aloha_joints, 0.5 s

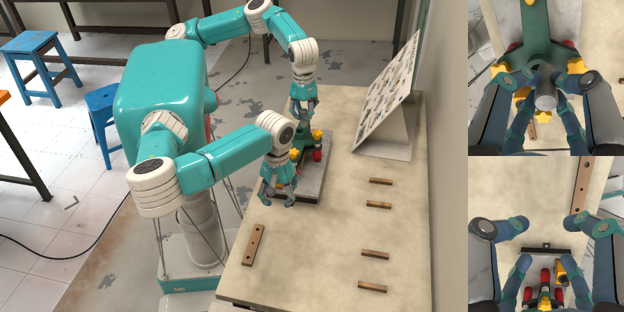R joints 133 106 -123 128 -71 84 100, 322 -405 210, -1 0 -100, -50 87 0, 50, tips 0 -31 123, 32 0 123, 0 32 123, -31 0 123. L joints 113 14 -81 68 -69 87 99, 432 -81 212, 0 0 -100, 92 39 0, 16, tips 0 15 123, 15 0 123, 0 -14 122, -14 0 123. Torso joints 395. Base. Camera 290 -1119 983, -7 75 -66, 99 -2 -13
[1.964, 0.239, -1.418, 1.189, -1.210, 1.526, 1.728, 0.12, 0.000, 0.015, 0.123, 0.015, 0.000, 0.123, 0.000, -0.014, 0.122, -0.014, 0.000, 0.123, 2.316, 1.845, -2.150, 2.228, -1.247, 1.473, 1.744, 0.40, 0.000, -0.031, 0.123, 0.032, 0.000, 0.123, 0.000, 0.032, 0.123, -0.031, 0.000, 0.123, 0.395, 0.000, 0.000, 0.000]

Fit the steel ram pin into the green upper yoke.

[1.973, 0.224, -1.414, 1.219, -1.205, 1.515, 1.774, 0.00, 0.000, -0.004, 0.111, -0.013, 0.001, 0.104, -0.001, 0.011, 0.105, 0.014, 0.001, 0.105, 2.316, 1.845, -2.149, 2.228, -1.247, 1.473, 1.744, 0.40, 0.000, -0.032, 0.123, 0.032, 0.000, 0.123, 0.000, 0.032, 0.123, -0.032, 0.000, 0.123, 0.395, 0.000, 0.000, 0.000]
